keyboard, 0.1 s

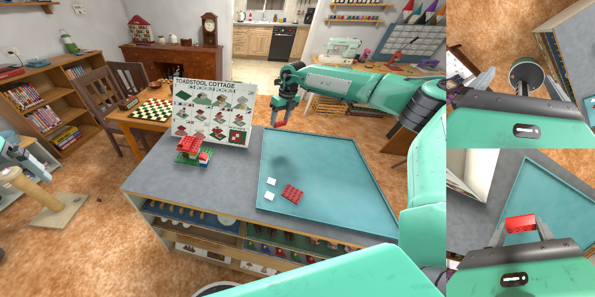R 254 409 617, 0 100 0, 92 0 39, 63. L -449 295 187, 0 100 -1, 81 0 58, 110. Base. Camera 559, 0 68 73, 100 0 0

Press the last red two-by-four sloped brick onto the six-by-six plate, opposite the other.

R> a22 r1 s8 e8 x10
